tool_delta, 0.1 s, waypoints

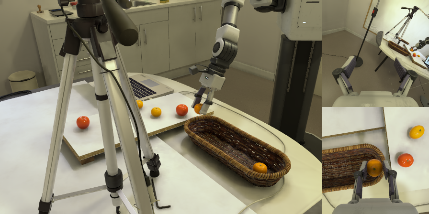R 123 491 949, -40 89 -20, -47 -1 88, 40. L 968 424 893, -75 13 -65, -64 -41 65, 96. Camera 612, -2 45 89, 100 4 0

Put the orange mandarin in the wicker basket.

R498475516503501496499 L500501500500500500500
